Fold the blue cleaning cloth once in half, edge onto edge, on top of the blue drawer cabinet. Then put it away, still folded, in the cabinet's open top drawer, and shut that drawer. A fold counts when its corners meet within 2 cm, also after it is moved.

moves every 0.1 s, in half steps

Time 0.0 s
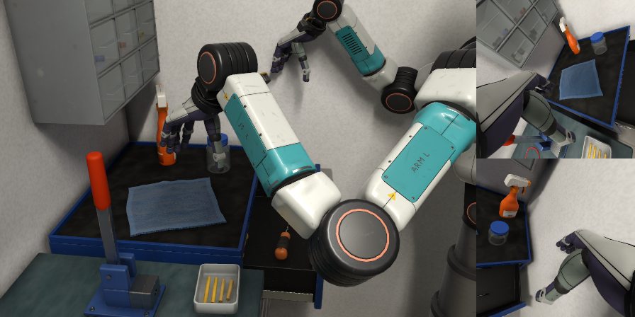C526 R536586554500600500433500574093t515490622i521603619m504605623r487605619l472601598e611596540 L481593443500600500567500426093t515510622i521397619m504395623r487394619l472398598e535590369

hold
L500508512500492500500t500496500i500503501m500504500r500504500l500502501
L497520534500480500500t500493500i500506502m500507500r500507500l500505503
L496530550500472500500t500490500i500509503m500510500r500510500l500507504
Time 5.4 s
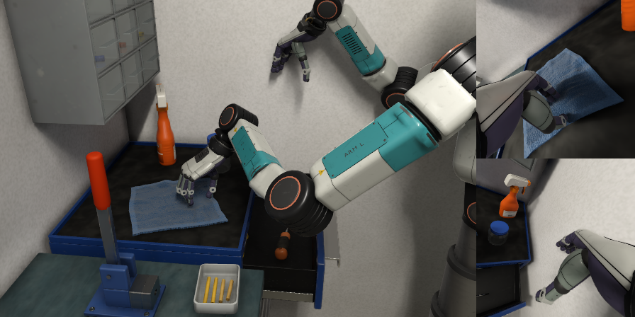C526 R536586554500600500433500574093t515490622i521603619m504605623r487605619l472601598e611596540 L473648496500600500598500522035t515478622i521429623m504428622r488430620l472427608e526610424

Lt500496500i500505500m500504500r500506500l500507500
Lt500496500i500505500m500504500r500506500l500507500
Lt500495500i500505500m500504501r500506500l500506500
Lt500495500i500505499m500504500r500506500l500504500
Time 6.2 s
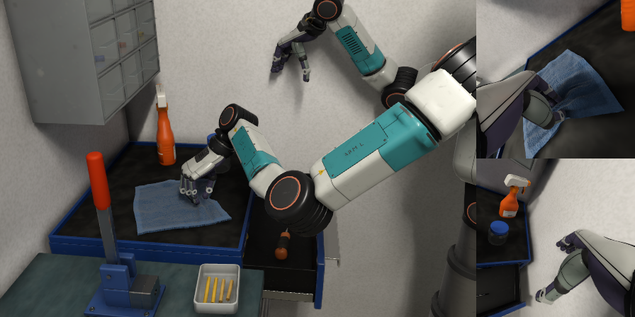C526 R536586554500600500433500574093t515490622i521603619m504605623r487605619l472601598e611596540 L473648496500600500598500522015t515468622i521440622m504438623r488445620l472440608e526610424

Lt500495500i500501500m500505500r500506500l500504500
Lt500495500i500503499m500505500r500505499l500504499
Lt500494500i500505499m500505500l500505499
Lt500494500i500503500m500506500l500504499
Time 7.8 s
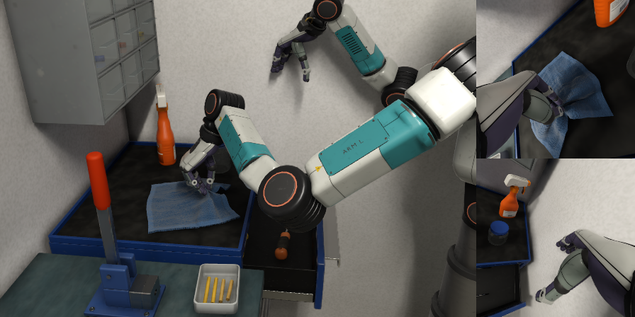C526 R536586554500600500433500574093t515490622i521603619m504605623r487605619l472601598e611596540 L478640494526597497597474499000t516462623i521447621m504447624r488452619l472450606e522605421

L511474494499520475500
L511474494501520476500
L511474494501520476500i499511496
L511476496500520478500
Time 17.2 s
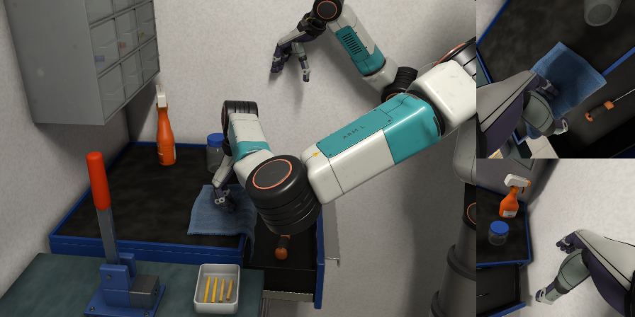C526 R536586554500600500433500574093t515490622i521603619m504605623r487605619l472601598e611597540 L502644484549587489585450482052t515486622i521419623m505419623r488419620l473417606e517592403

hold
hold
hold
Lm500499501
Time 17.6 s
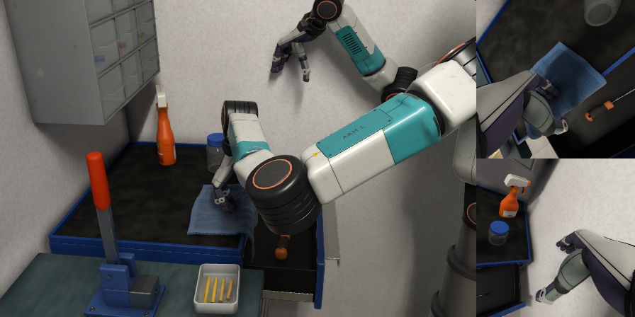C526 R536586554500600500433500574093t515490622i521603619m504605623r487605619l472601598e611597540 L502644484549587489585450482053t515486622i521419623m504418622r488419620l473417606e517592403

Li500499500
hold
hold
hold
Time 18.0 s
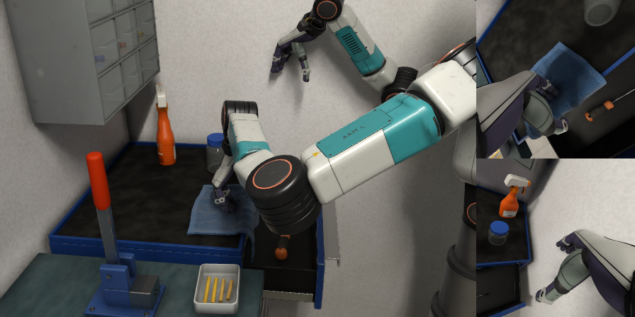C526 R536586554500600500433500574093t515490622i521603619m504605623r487605619l472601598e611597540 L502644484549587489585450482053t515486622i521419623m504418623r488419620l473417606e517592403

hold
hold
Lm501500500
hold
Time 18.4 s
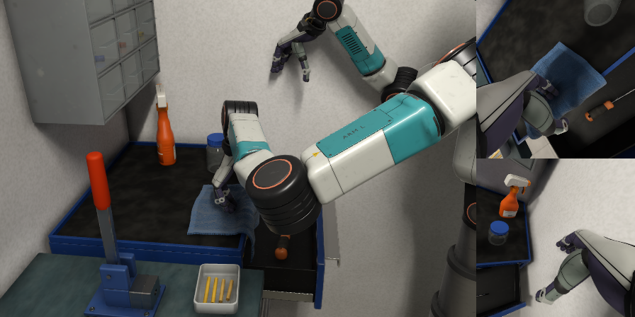C526 R536586554500600500433500574093t515490622i521603619m504605623r487605619l472601598e611597540 L502644484549587489585450482053t515486622i521419623m504419623r488419620l473417606e517592403

L498500500
L494502501500502500500
L485504503m499500500
L479502504500502500500m499499500
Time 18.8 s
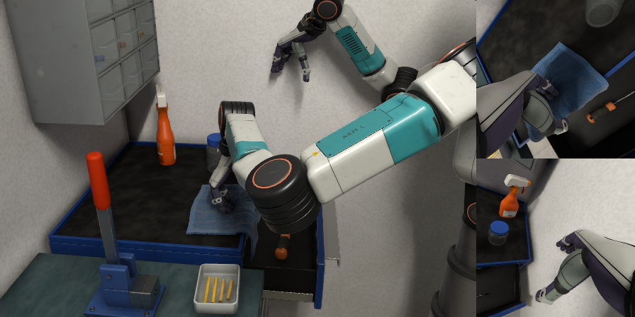C526 R536586554500600500433500574093t515490622i521603619m504605623r487605619l472601598e611597540 L500644485548587489585450481051t515486622i521420623m504420623r488419620l473417606e516592404

L475502503
L473502503500502500500i500497499
L471500502500504500500
L473500503m500497501
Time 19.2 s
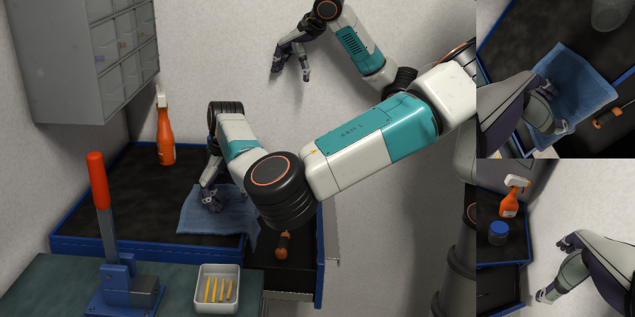C526 R536586554500600500433500574093t515490622i521603619m504605623r487605619l472601598e611597540 L494644485548587488584450479052t515486622i521420622m504420623r488419620l473417606e516592406

L475500503500502500500i500497500
L475502503500502500500
L479502502500502500500m500497500
hold
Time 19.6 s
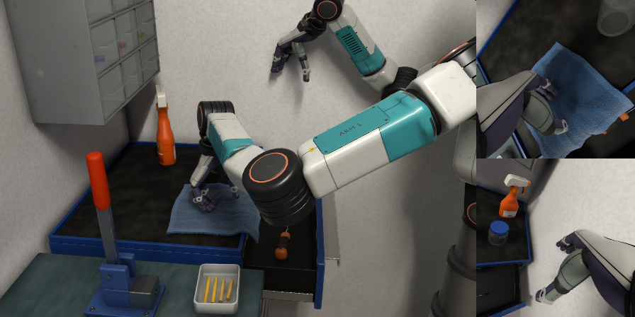C526 R536586554500600500433500574093t515490622i521603619m504605623r487605619l472601598e611597540 L489644486548587487584450478052t515486622i521419622m504420623r488419620l473417606e515591408

Lm500496500
Li501497501
hold
hold
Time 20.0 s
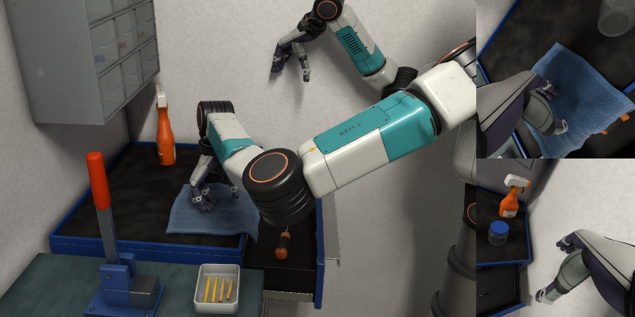C526 R536586554500600500433500574093t515490622i521603619m504605623r487605619l472601598e611597540 L489644486548587487584450478052t515486622i521419624m504419623r488419620l473417606e515591408

Lm500497501
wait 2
L504484501502494511500t500503500i500494499m500494500r500497500l500497499
L510468500505488524500i500493499m500493500
L515464497506488530500i500497499m500497500
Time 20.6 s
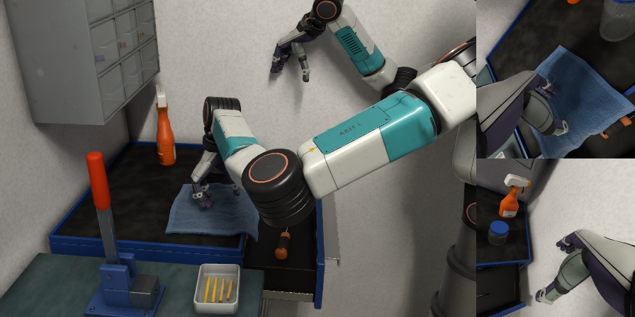C526 R536587554500600500433500574093t515490622i521603619m504605623r487605619l472601598e611597540 L489641486541591491589458481059t515488622i521414623m504414623r488417620l473415606e515590406

L522474494506490530500i500501500m500501500
L527486495506494530500m500503500
L529494496504496531500
L534498495504496531500i500501500
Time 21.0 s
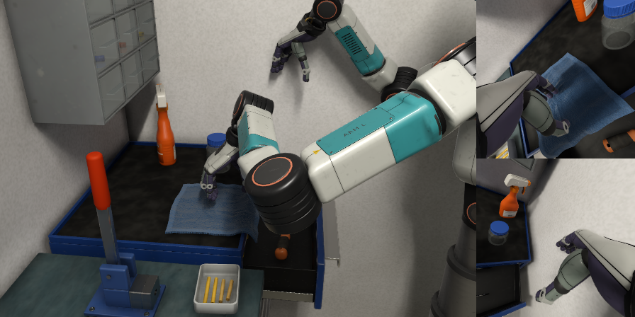C526 R536586554500600500433500574093t515490622i521603619m504605623r487605619l472601598e611596540 L494638485518598496597481485059t515489622i521415623m504415623r488416620l473415605e516590400

L536500495504496533500
L536502495505496534500
L538502495505498534500
L538502495504498533500
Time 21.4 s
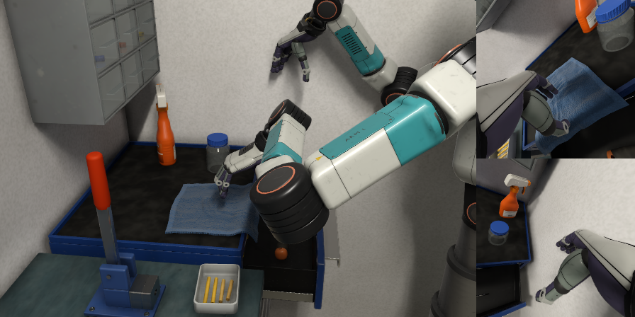C526 R536586554500600500433500574093t515490622i521603619m504605623r487605619l472601598e611596540 L501638485493600500599507487059t515489622i521416623m504416623r488416620l473415605e519593399

L536502495504496533500
L533504496505496534500e512524513
L533506496504496531500
L529506498504498531500
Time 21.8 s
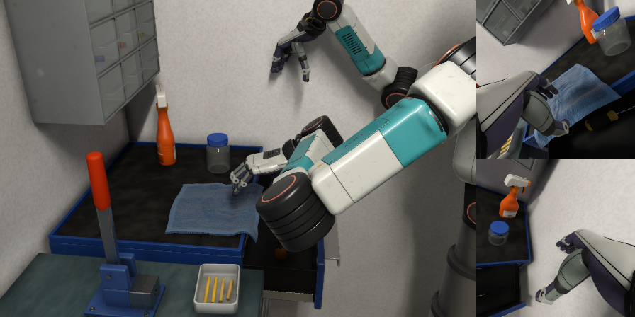C526 R536586554500600500433500574093t515490622i521603619m504605623r487605619l472601598e611596540 L507639484468595503594532490059t515489622i521416623m504416623r488416620l473415605e521599401

L525512497504498531500
L521524496504498533500
L517534497503498535500
L510538500505500536500
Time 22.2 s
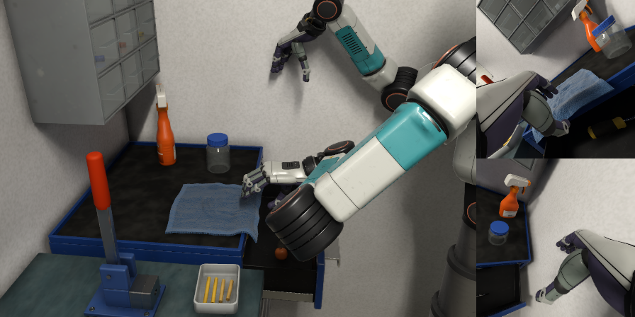C526 R536586554500600500433500574093t515490622i521603619m504605623r487605619l472601598e611596540 L511643483445584504583555493059t515489622i521416623m504416623r488416620l473415605e526607404

L504538501504500531500e534540503
L491530502502500523500e529532498
L481518502501500515500e517516495
L473506505e508506491
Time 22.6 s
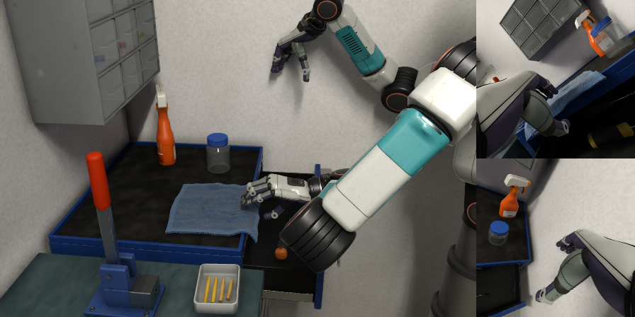C526 R536586554500600500433500574093t515490622i521603619m504605623r487605619l472601598e611596540 L509649484431572506572569494059t515489622i521416623m504416623r488416620l473415605e531613405

L471500504500500500500e500498492
L475488503500500492500
L481478502499500484500
L490472500498500479500
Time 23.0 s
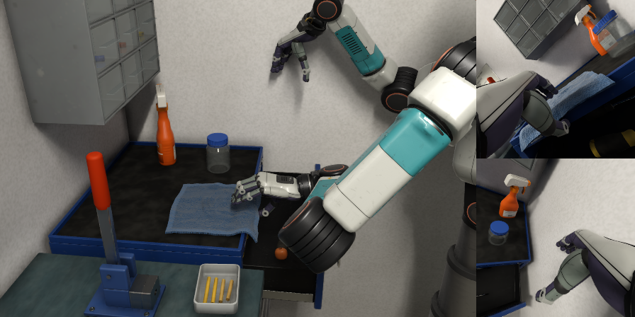C526 R536586554500600500433500574093t515490622i521603619m504605623r487605619l472601598e611596540 L504648485435576506576565494059t515489622i521416623m504416623r488416620l473415605e530611403

L494470499498500477500
L498480500499500484500
hold
hold
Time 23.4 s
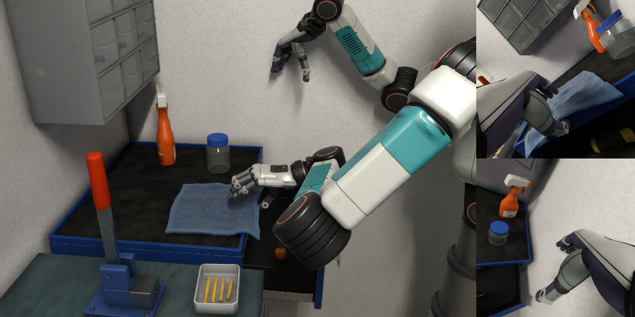C526 R536586554500600500433500574093t515490622i521603619m504605623r487605619l472601598e611596540 L504644485445583505583556493059t515489622i521416623m504416623r488416620l473415605e528608401

hold
hold
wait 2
L502498498498500498500t500498500i500504500m500502500r500502500l500502501
L504498499t500495500i500507500m500505500r500505500l500504501
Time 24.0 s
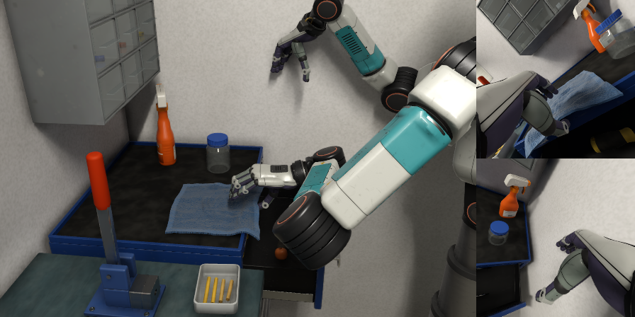C526 R536586554500600500433500574093t515490622i521603619m504605623r487605619l472601598e611596540 L504644485445583505583555493058t515489622i521417623m504416623r488416620l473415606e528608401

L504496499499500496500i500507500m500505500l500505501
L504496501i500506500m500505500r500505500l500504501
L502496500501500496500t500498500i500505500m500506500r500505500
L504496501501500494500i500505500m500506500r500505500l500502500
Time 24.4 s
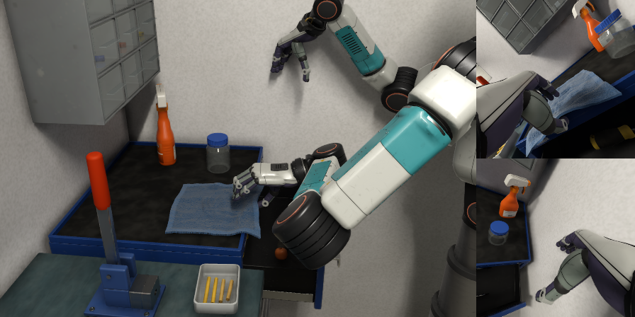C526 R536586554500600500433500574093t515490622i521603619m504605623r487605619l472601598e611596540 L504643485447585504585553493045t515484622i521425623m504423623r488423620l473420607e528608401

L502496498499500494500t500498500i500504500m500506500r500505500l500504501
L500498498499500496500t500497500i500503500m500506500r500506500
L500498500499500496500t500496500i500503500m500506500r500506500l500504501
Lt500495500i500503500m500506500r500506500l500504500
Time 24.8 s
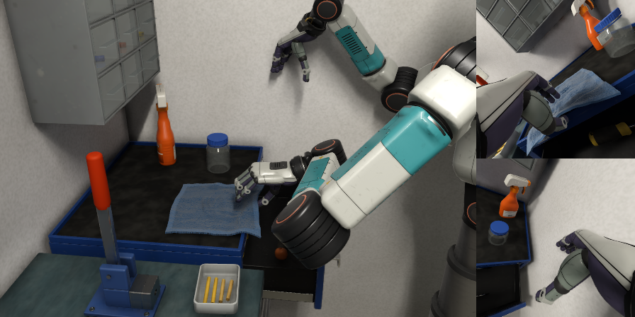C526 R536586554500600500433500574093t515490622i521603619m504605623r487605619l472601598e611596540 L505643484451587504587549493036t515481622i521430623m504431623r488430620l473424607e528607401

L500498500501500496500t500495500i500503500m500506500r500506500l500505500
L502498500501500494500t500495500i500503500m500506500r500506500l500505500
L502500500499500496500t500495500i500503500m500506500r500506500l500507500
L502500500499500496500t500495500i500504500m500506500r500506500l500507500
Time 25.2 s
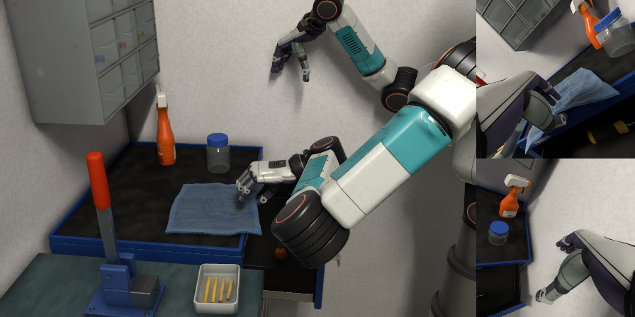C526 R536586554500600500433500574093t515490622i521603619m504605623r487605619l472601598e611596540 L505643485454588504588547492025t515475622i521433623m504438623r488437620l473431608e527607401

L500500500499500496500t500495500i500504500m500506500r500506500
L500500500501500496500t500495500i500504500m500506500r500506500l500504500
L500500500501500496500t500494500i500504500m500506500r500506500l500504500
L502500498499500496500t500494499i500504499m500506499r500506500
